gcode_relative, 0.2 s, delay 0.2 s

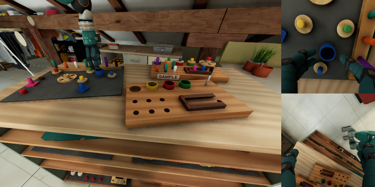R 360 -295 335, 0 1 -100, -98 21 0, 126, tips 0 -75 146, 12 74 147, -12 74 147. L 351 569 71, 0 1 -100, 62 79 1, 50, tips 0 34 145, 12 -33 147, -12 -33 147. Base. Head 46 36. Camera 169 63 239, 56 58 -59, 72 -70 0

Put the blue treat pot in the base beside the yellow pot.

T2 G91 G1 X-0.6 Y-0.6 Z-12.5 A0.0 B0.0 C0.0 S42.0
T2 M100 (thumb) 0.0 -4.8 0.0
T2 M100 (index) 0.0 4.3 -0.1
T2 M100 (middle) 0.0 3.8 -0.1
